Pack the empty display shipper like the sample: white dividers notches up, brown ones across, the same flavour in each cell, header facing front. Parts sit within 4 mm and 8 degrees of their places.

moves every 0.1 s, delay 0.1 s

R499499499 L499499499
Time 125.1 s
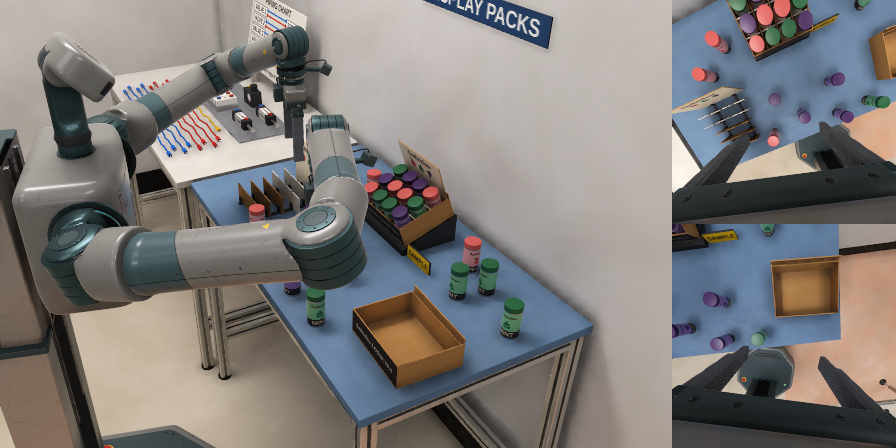C532 R494696535500600500522500402128e494633450 L471686640500600500522500402128e415655691

B504497502
B513490508
B526481516
B537473522
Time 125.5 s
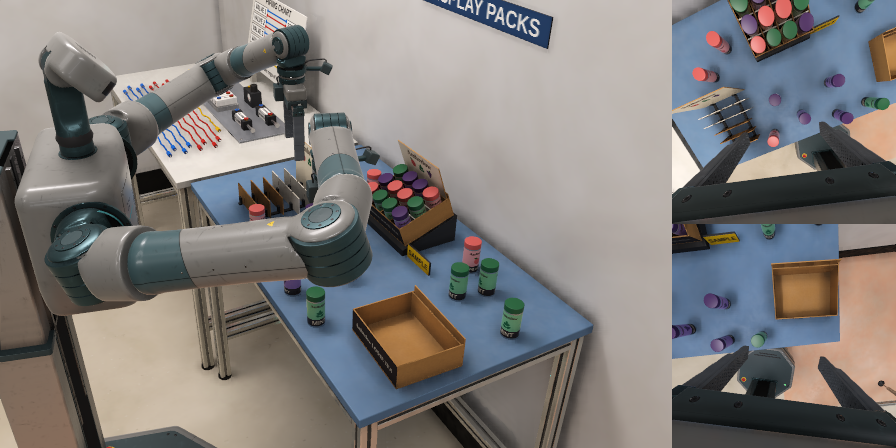C532 R499695536501600500524500403128e502633451 L473686640501600500524500403128e417655689

B543468525
B545467526
B541470525
B533476520
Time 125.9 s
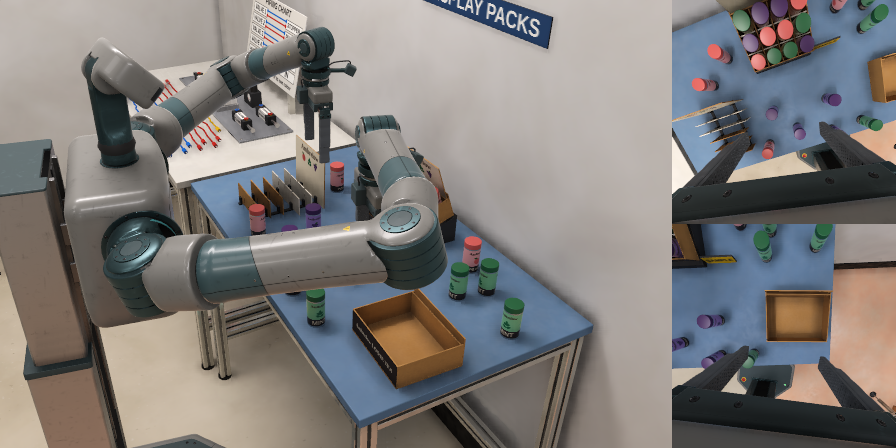C532 R524697536499600500532500405128e529633452 L490686638499600500532500405128e426655684

B521485513
hold
hold
hold
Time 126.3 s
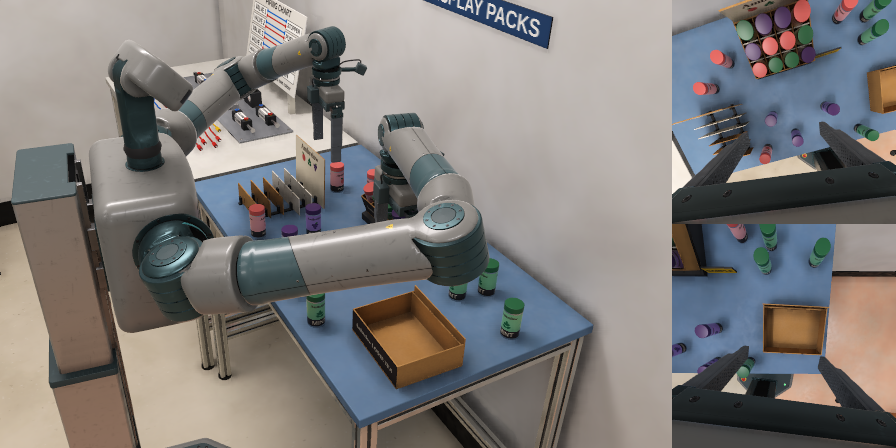C532 R527696537500600500534500406128e537633453 L491686639500600500533500406128e428655683

hold
hold
hold
hold
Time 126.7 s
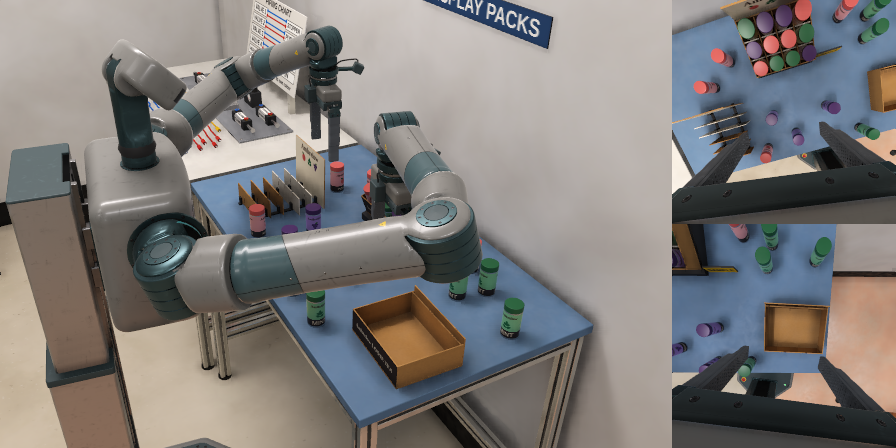C532 R527696538500600500533500406128e536633454 L491686639500600500533500406128e429655683

hold
hold
hold
hold
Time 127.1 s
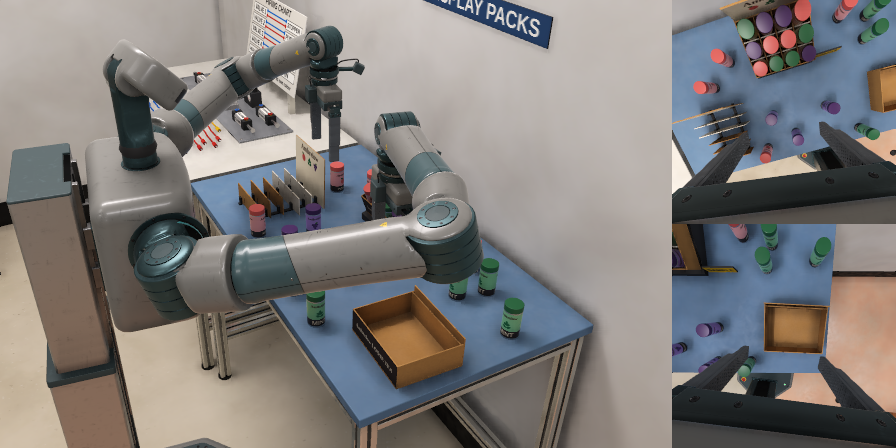C532 R527696538500600500533500406128e536633453 L491686639500600500533500406128e429655683

hold
hold
hold
hold
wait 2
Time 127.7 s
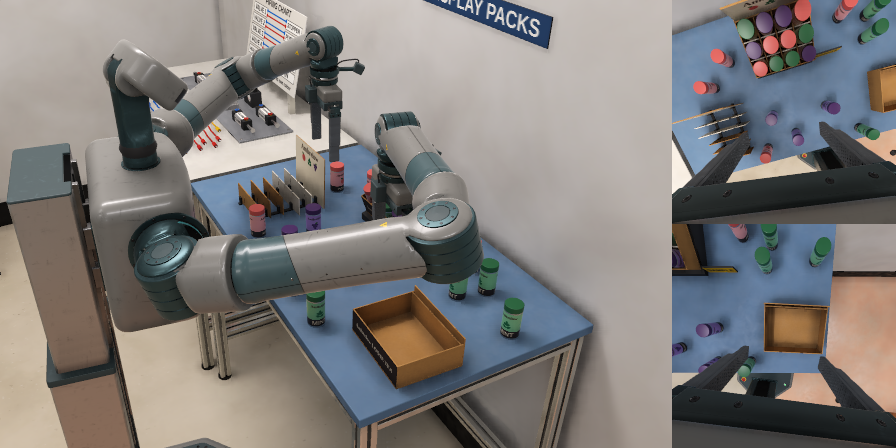C532 R527696538500600500533500406128e536633453 L491686639500600500533500406128e429655683

L498498498
hold
hold
L499498498
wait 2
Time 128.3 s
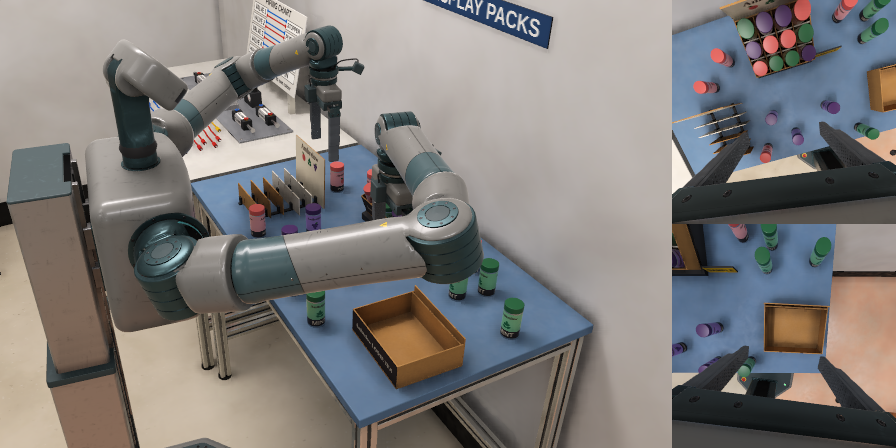C532 R527696538500600500533500406128e536633453 L491685639500600500533500406128e429655683

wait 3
R502500491500502500460 L497501503500497500460
R506502481500505500460 L494502507500492500460e490497503
R512505465500509500460 L490505514500486500460e478490506
R517507453500511500474 L487505519500481500460e470483507
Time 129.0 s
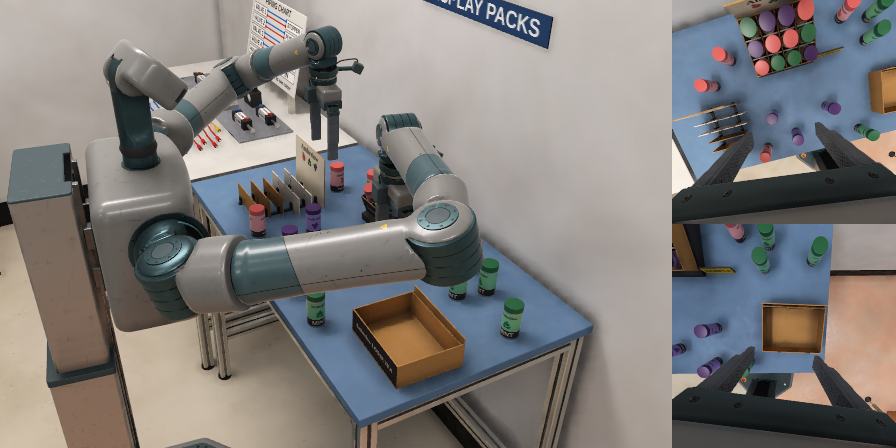C532 R528697534500600500530500405082e536634448 L490686641500600500539500408088e425654684

R521509444500513500500 L485507523500478500460e466483507
R522509441500514500500 L485507524500477500460e466489507
R522509440500515500500 L485508525500476500467
R522509440500515500500 L485508525500476500500
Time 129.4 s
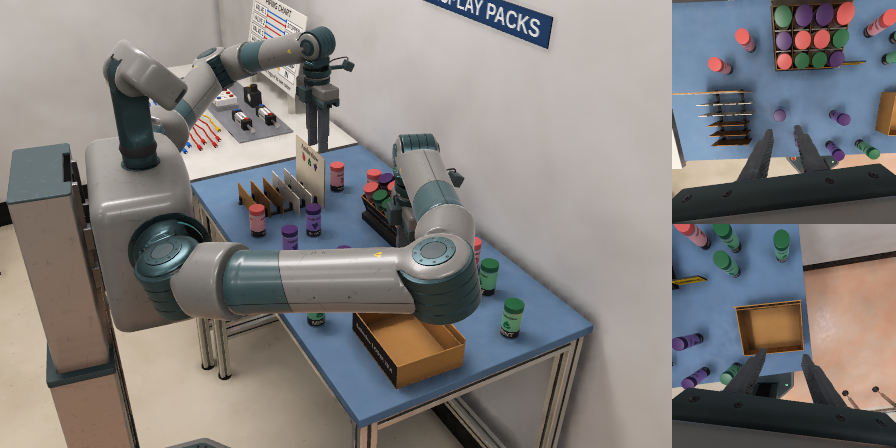C532 R537700513500600500512500401066e531639428 L484690650500600499564500423016e413650687

R523510441500515500500 L484508526501477500500
R523510441500515500500e476513453 L484508526501477500500
R523509441499515499500 L484508525501477500500
R522508441499515499500 L484508525500476500500
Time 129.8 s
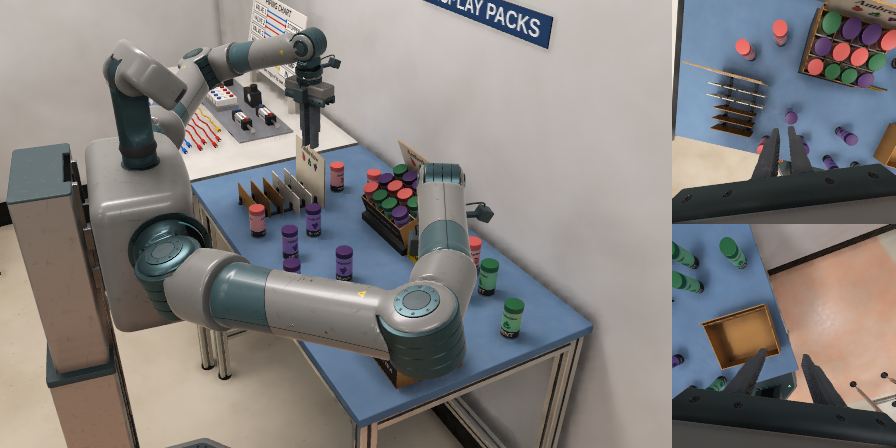C532 R545704492500600501494501400066e522644410 L479693659500600500583500445016e404652688

R522509441499515500500 L484508525500477500500
R522509441500515500500 L484509526500476500500
R521509444500514500500 L485509526500477500500
R519508449499513499500e479507476 L485508525501477500500
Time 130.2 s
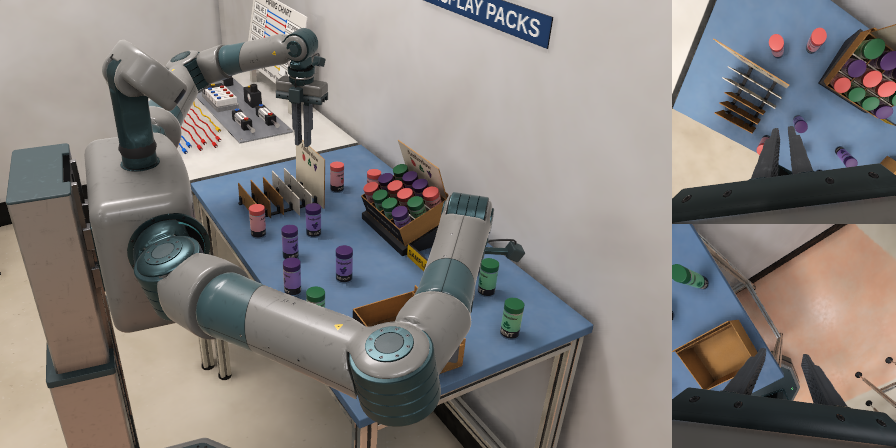C532 R552707474499600501478501402066e512649397 L474696667500600499595500468016e395654689

R514506461499510499500 L484508526501477500500
R510503474499507499500 L484508526501476500500
R505501486 L484509526500476500500
L484509526500477500500
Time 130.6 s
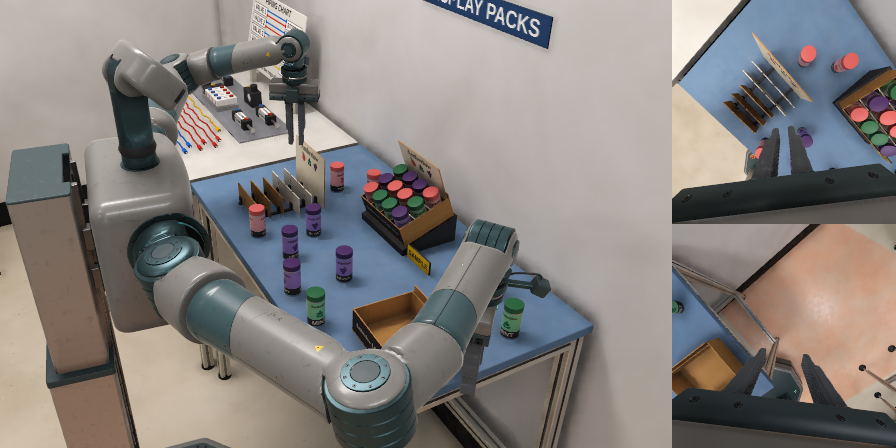C532 R557709461500600500466500406066e508650392 L469699678500600500600500500016e388656689

L485508526500477500500
R499500499500500500500 L484508526501477500500
L484509525501477500500
L484512524501477500500
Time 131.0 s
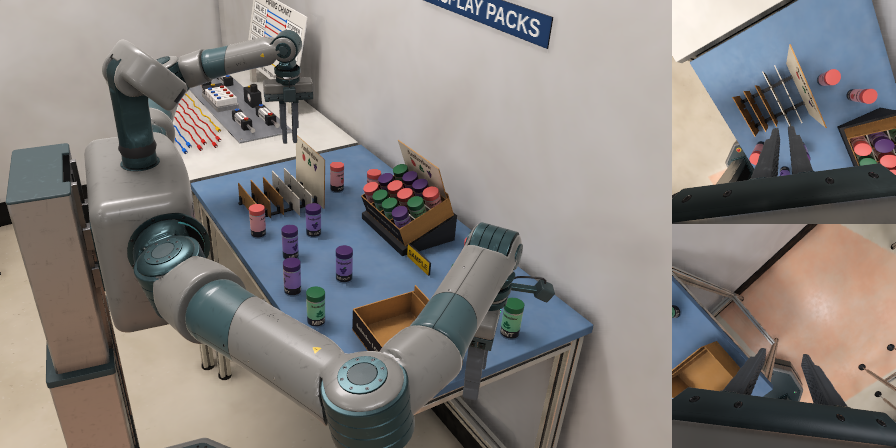C532 R557709460500600500466500406066e508651391 L464702686500600500597501524016e381658688

R499499500 L487522520500481500500
L490535515500486500500
L494544509500492500500
L497547504
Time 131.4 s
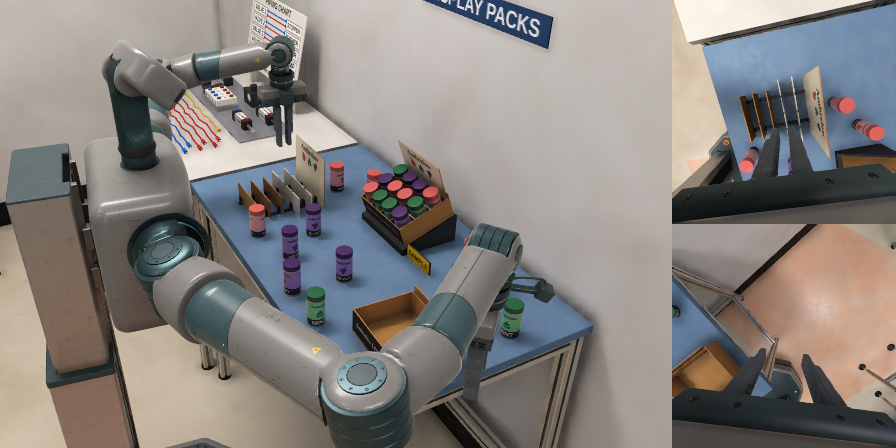C532 R557709460500600500466500406066e508651391 L460714693499600499589501546016e376660688

L499546501501499499500
L499545499
L499537499
L499527499
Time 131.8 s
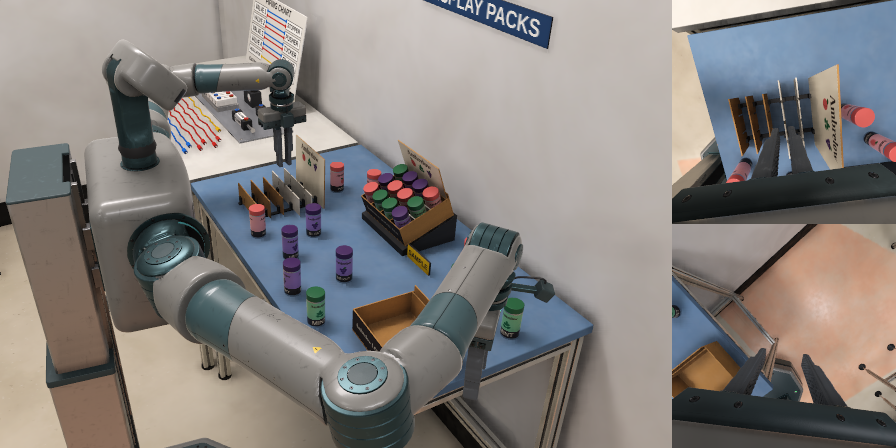C532 R557709460500600500466500406066e508651392 L460730693499600500588501547016e375662687

L500514499
hold
hold
L499499499
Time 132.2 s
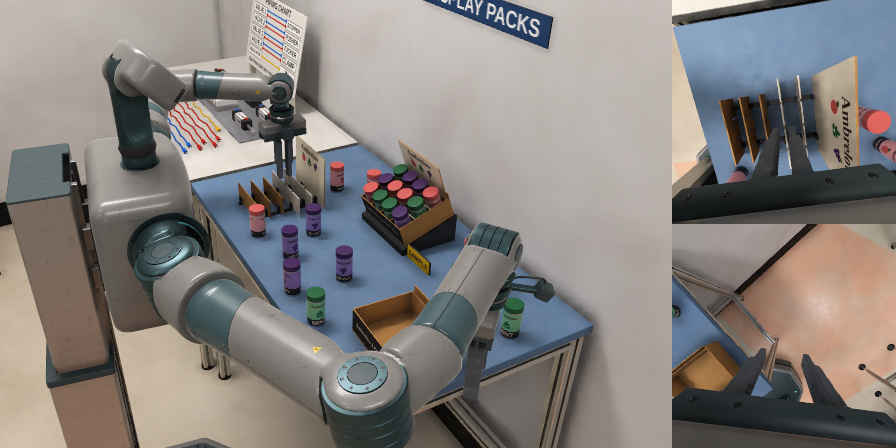C532 R557709460500600500466500406066e508651392 L460734693500600500588500547016e375663687

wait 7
R498499499
hold
hold
hold
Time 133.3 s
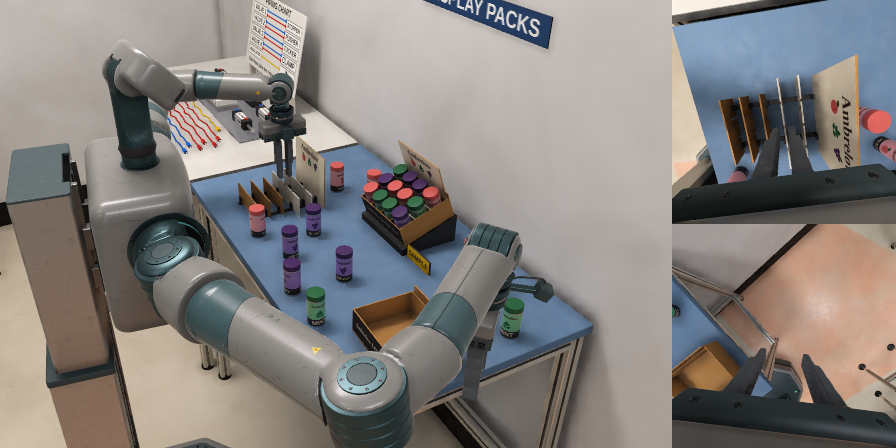C532 R557709460500600500466500406066e507651391 L460734693500600500588500547016e375663687

R499499499 L500506500
L500513501
L500522501
L499526501
L499525500
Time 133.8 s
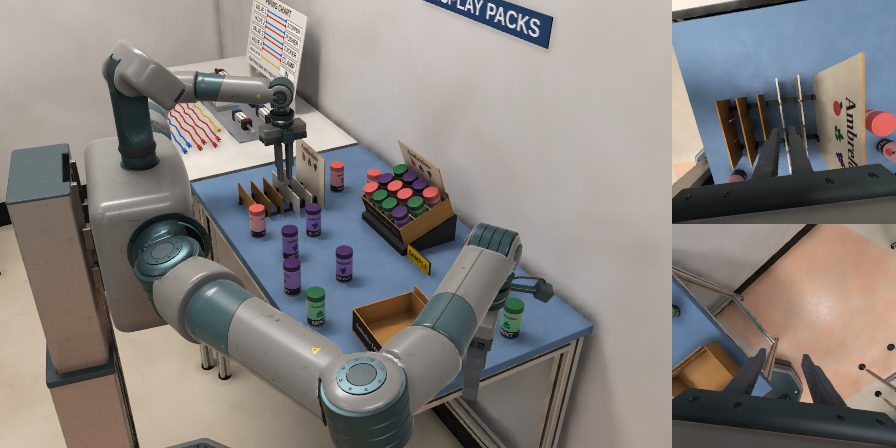C532 R557709460500600500466500406066e507651391 L460740694500600500588500547016e375664687

L499518500
L500510499
hold
hold
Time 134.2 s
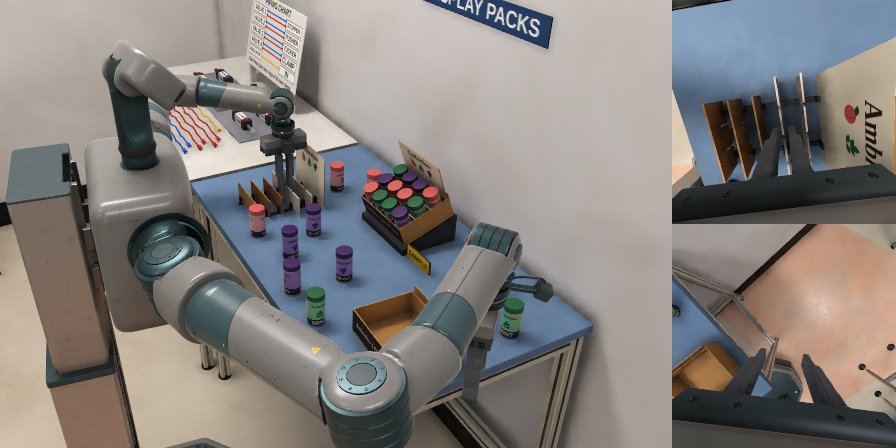C532 R557709460500600500466500406066e507651391 L460745694500600500588500547016e376665688

L499499499500500500484
hold
hold
hold
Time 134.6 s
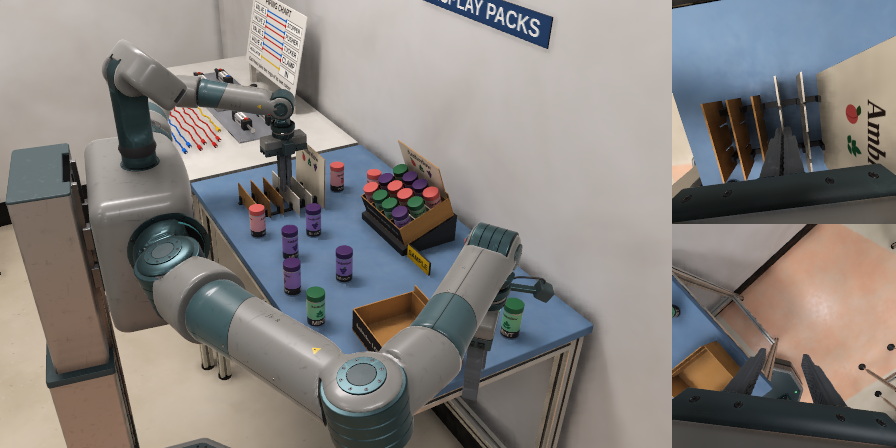C532 R557709460500600500466500406066e507651391 L460745694500600500588500547002e376665688

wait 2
L499490499
L499479499
L499463500
L500451498
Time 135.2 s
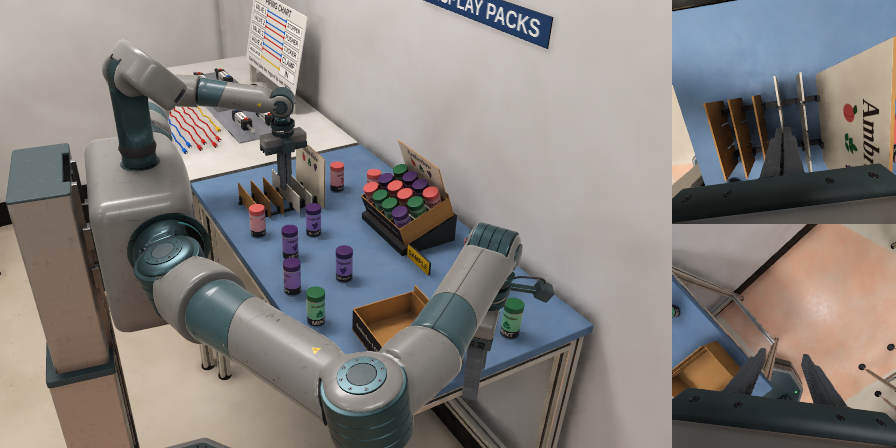C532 R557709460500600500466500406066e507651391 L460739694500600500589500546002e375664687

L503444491
L508445480500501501500
Re501501501 L515460464500503501500e520492503
L521477450500504501500
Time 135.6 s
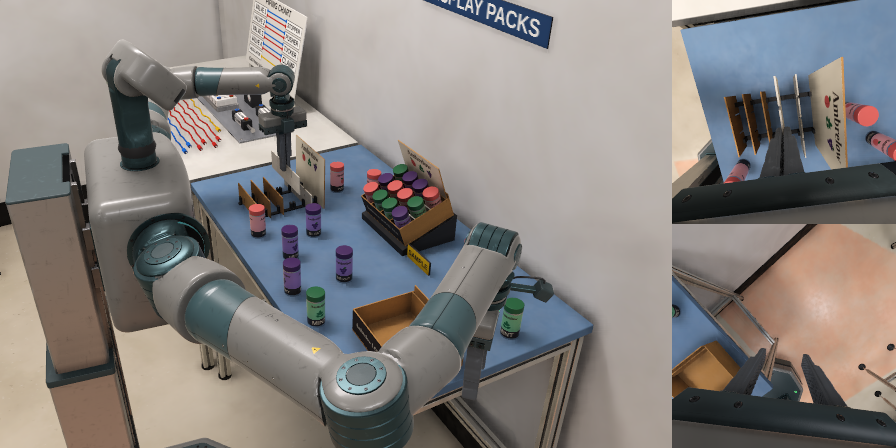C532 R557709460500600500466500406066e507651391 L462723690500600500589500546002e378661688

L524491441500504501500
L525497437499504500500
L526499437499504500500
Re501501501 L526499437499504500500e546499501
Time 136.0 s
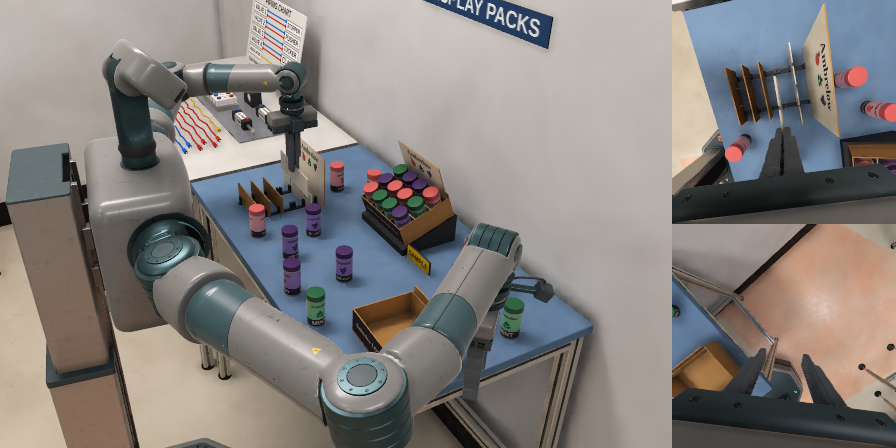C532 R557709460500600500466500406066e508651391 L472719667499600501591500541002e390661689

L526499437499505500500e551498499
L526499437499505499500e553497496
L526499437499504499500
L525499437499504500500
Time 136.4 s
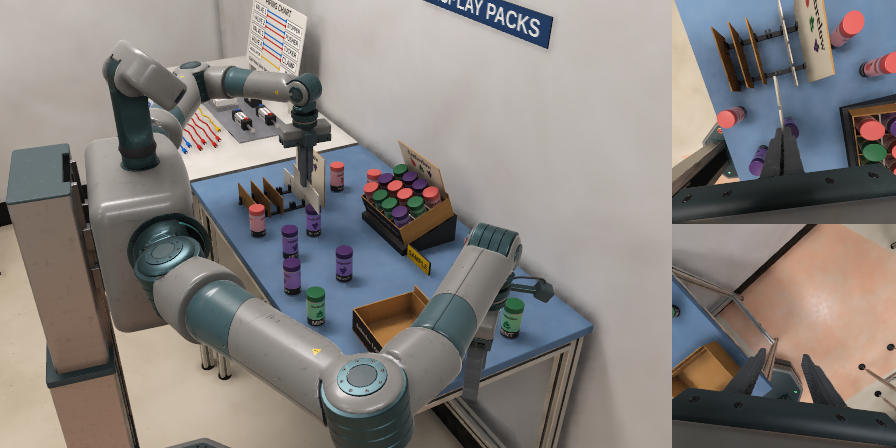C532 R557709460500600500466500406066e507651391 L481719645500600500593500536002e408660688

L525499437499504500500
L526499437499505500500
L526499437500505499500e564497479
Re501498501 L526499437500504499500
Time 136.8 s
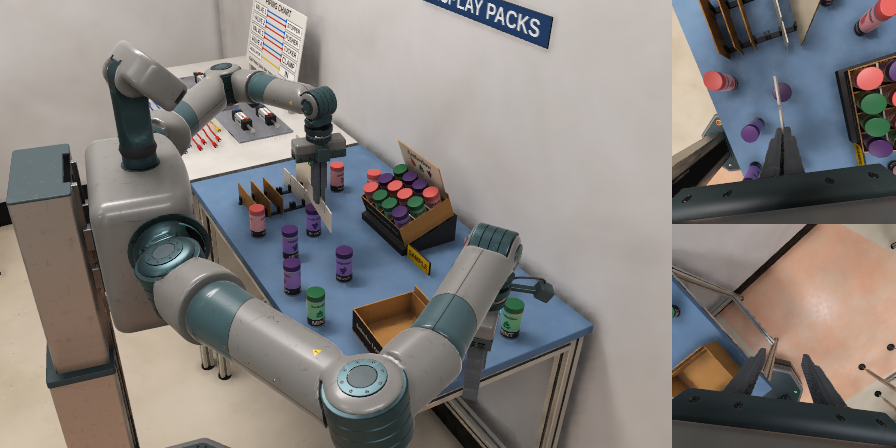C532 R557709460500600500466500406066e507651391 L489719626499600500595501532002e431660682

L525499438500504500500
L525499438499504500500
L525500438499504500500
L526500438499504499500
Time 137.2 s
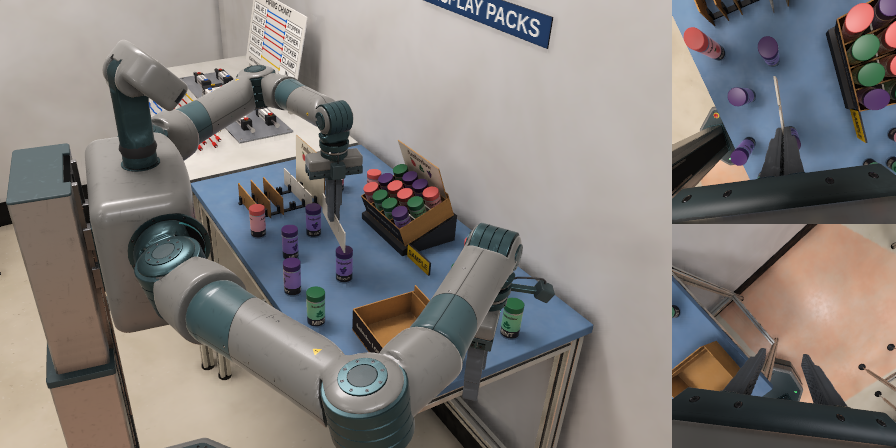C532 R557709460500600500466500406066e507651391 L500719601499600500596501526002e453658671

L526499438499505499500
L526499438499505499500
L525499438500504499500
L525499438500504499500
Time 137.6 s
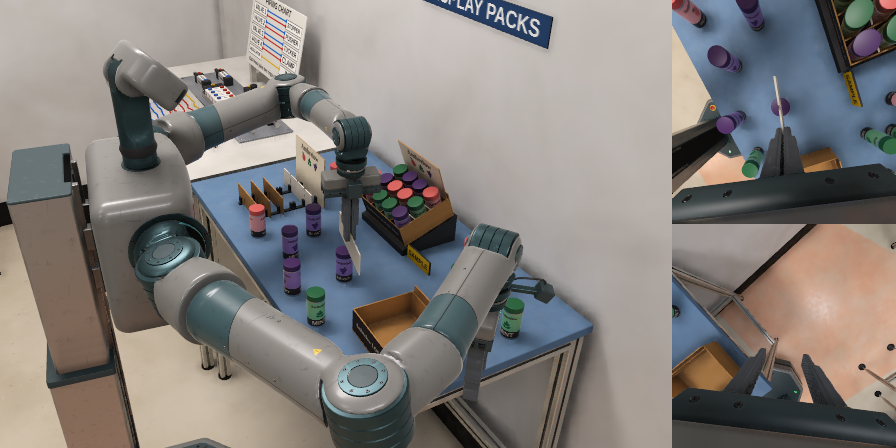C532 R557709460500600500466500406066e507651391 L508719581499600500598501521002e473659655

L525499438500504499500
L525499438499505499500e538496445
L525499438499505499500e535498443
L525499438499504499500e532497440
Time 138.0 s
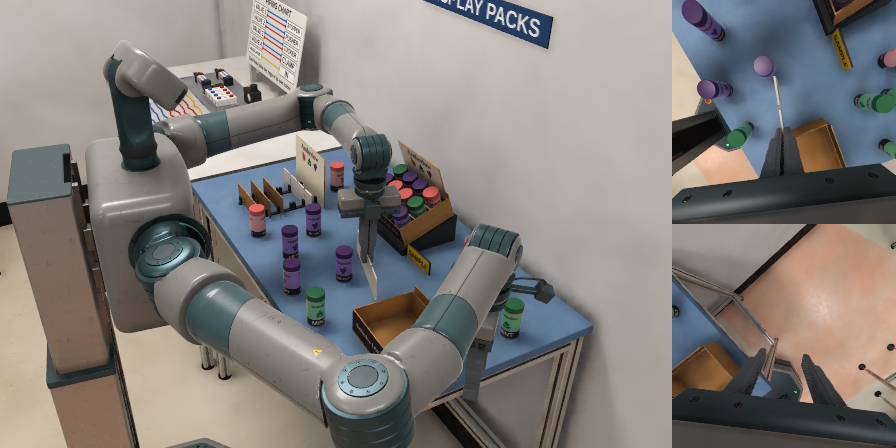C532 R557709460500600500466500406066e507651391 L519719556499600500599501516002e487658635

L525499438499504499500
L525501440499504499500
L521508449499504499500
L516517461
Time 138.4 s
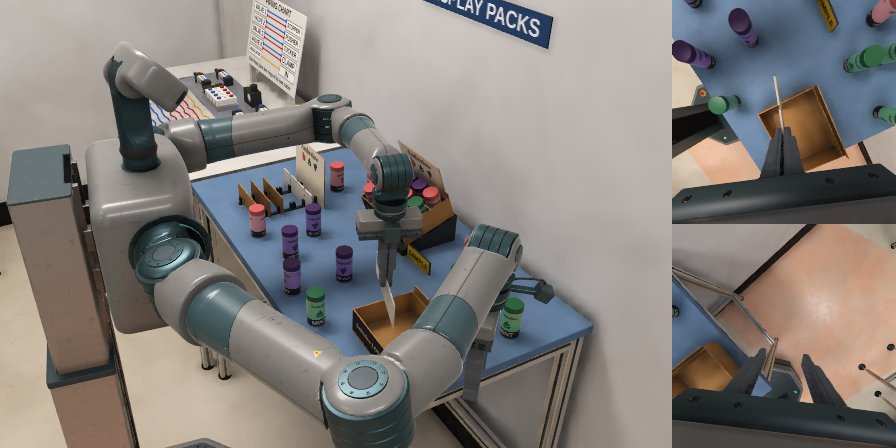C532 R557709460500600500466500406066e507651391 L527720537499600500599501511002e496657614

L509522478
L504521491500501499500
L501513499
L499506501
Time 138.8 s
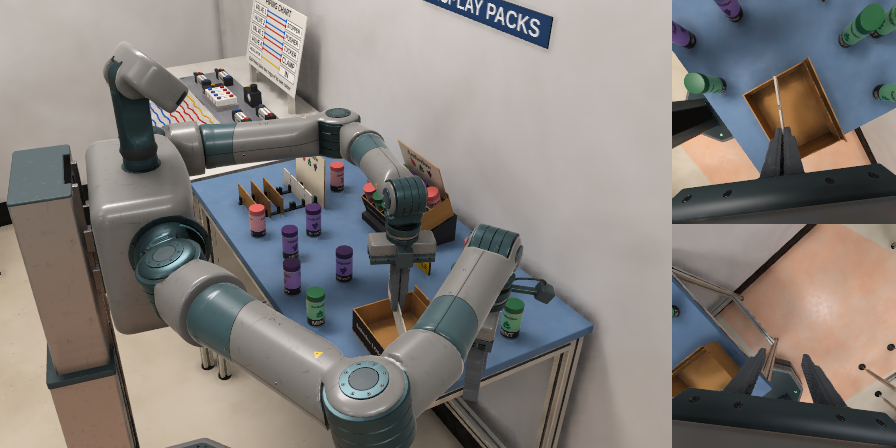C532 R557709460500600500466500406066e507651391 L530727529499600500600501509002e498662608

hold
hold
hold
hold
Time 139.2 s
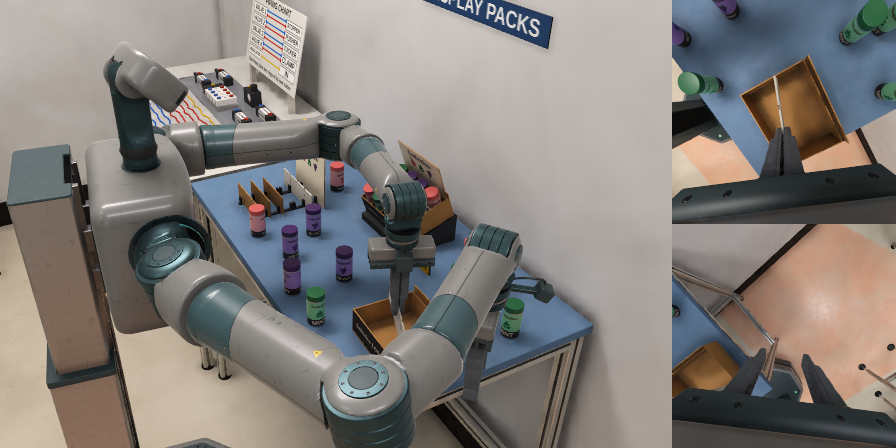C532 R557709460500600500466500406066e507651391 L530728529499600500600501509002e498662608

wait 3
L498499502
L498499503
hold
hold
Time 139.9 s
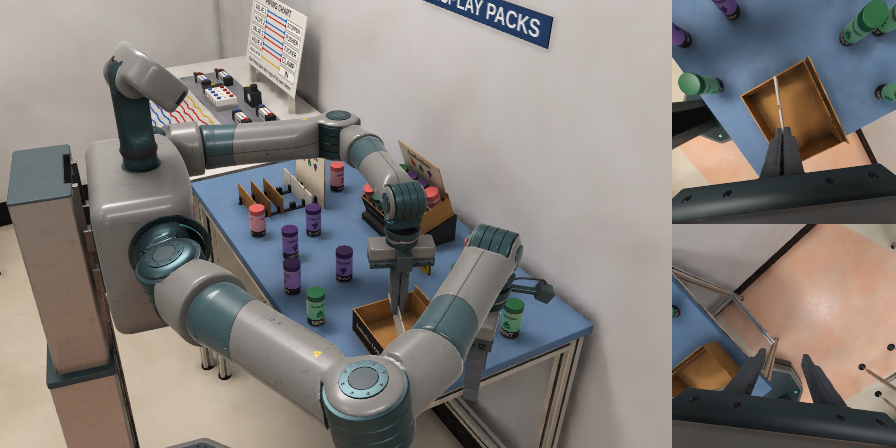C532 R557709460500600500466500406066e507651391 L530728530499600500600501509002e498662608

hold
L498506501
L498513501500499499500
L498518501500496499500
L498519501499493499500
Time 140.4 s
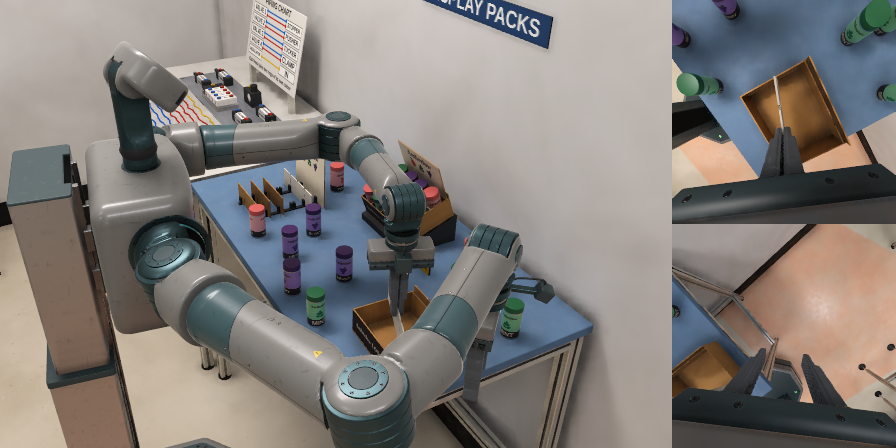C532 R557709460500600500466500406066e507651391 L530731530500600500599500511002e498664609

L498518500499488500500
L498518501500483500500
L499517501500480500500
L499517500500481500500
